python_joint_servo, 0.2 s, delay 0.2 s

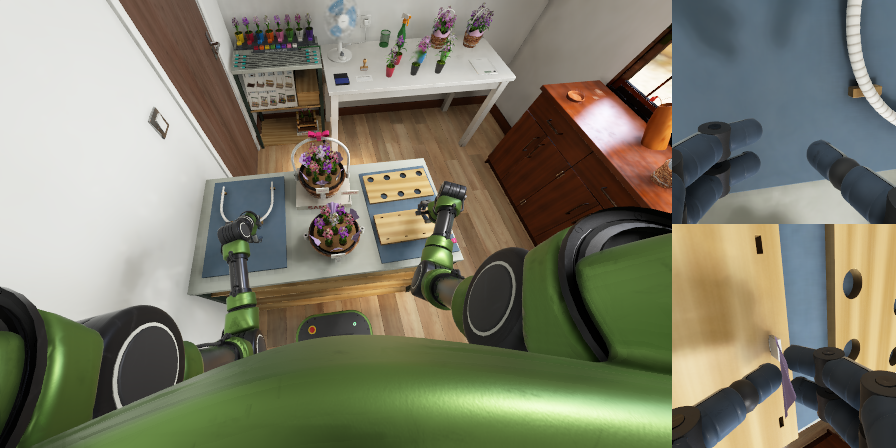R joints 30 13 77 -4 -95 -32, 544 -454 96, 54 2 -84, 84 3 54, 2, tips 0 -10 145, 12 8 146, -12 9 147. L joints 9 -6 98 15 -46 156, 526 266 107, 15 2 -99, 98 -15 15, 28, tips 0 23 146, 12 -22 147, -12 -22 147. Torso joints 818. Base. Camera 96 -9 963, 45 -6 -89, -13 -99 0
right.servo_j([0.532, 0.228, 1.336, -0.064, -1.666, -0.566])
right.gripper.move(0.002)
right.move_thumb(0.000, -0.010, 0.145)
right.move_index(0.012, 0.008, 0.146)
right.move_middle(-0.012, 0.009, 0.147)
left.servo_j([0.150, -0.098, 1.707, 0.268, -0.795, 2.726])
left.gripper.move(0.028)
left.move_thumb(0.000, 0.023, 0.146)
left.move_index(0.012, -0.022, 0.147)
left.move_middle(-0.012, -0.022, 0.147)
torso.move(0.818)
base.move(0.000, 0.000, 0.000)

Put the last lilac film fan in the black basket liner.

right.servo_j([0.495, 0.214, 1.477, -0.052, -1.810, -0.449])
right.gripper.move(0.000)
right.move_thumb(0.000, -0.003, 0.141)
right.move_index(0.012, 0.002, 0.144)
right.move_middle(-0.012, 0.002, 0.144)
left.move_middle(-0.012, -0.022, 0.146)
